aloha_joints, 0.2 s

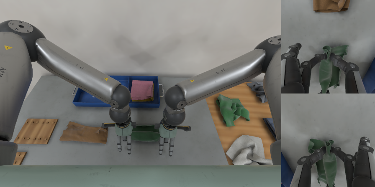R joints 93 26 -119 134 -67 -17 15, 311 -120 47, -1 0 -100, -100 3 1, 1, tips 0 -12 144, 23 89 140, 0 7 144, -23 84 143. L joints 97 15 -122 129 -61 -12 16, 319 72 47, -1 0 -100, 100 -4 -1, 1, tips 0 12 143, 23 -78 145, 0 -7 143, -23 -89 140. Torso joints 814. Base. Head 0 54. Camera 128 0 671, 58 0 -81, 0 -100 0
[1.697, 0.268, -2.135, 2.250, -1.066, -0.215, 0.279, 0.01, 0.000, 0.012, 0.143, 0.023, -0.078, 0.145, 0.000, -0.007, 0.143, -0.023, -0.089, 0.140, 1.615, 0.457, -2.082, 2.332, -1.177, -0.293, 0.265, 0.01, 0.000, -0.012, 0.144, 0.023, 0.089, 0.140, 0.000, 0.007, 0.144, -0.023, 0.084, 0.143, 0.814, 0.000, 0.000, 0.000, -0.001, 0.949]

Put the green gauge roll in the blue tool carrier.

[1.718, 0.275, -2.117, 2.262, -1.077, -0.189, 0.295, 0.00, 0.000, -0.005, 0.135, 0.023, -0.078, 0.145, 0.000, 0.015, 0.131, -0.023, -0.089, 0.139, 1.639, 0.463, -2.065, 2.348, -1.190, -0.265, 0.277, 0.00, 0.000, 0.006, 0.135, 0.023, 0.089, 0.140, 0.000, -0.019, 0.130, -0.023, 0.089, 0.140, 0.814, 0.000, 0.000, 0.000, -0.003, 0.949]
